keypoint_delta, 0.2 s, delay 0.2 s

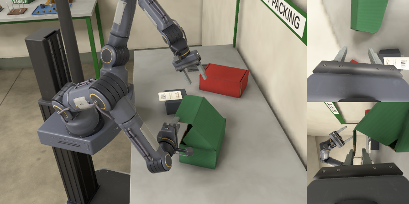R 45 795 1013, 32 0 95, 6 100 -2, 26. L 147 730 1235, 44 88 -15, -84 47 29, 65. Base. Camera 986, -3 56 83, 100 6 0

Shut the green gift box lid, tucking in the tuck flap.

R497496457477478512496555495 L500500500 B500500500
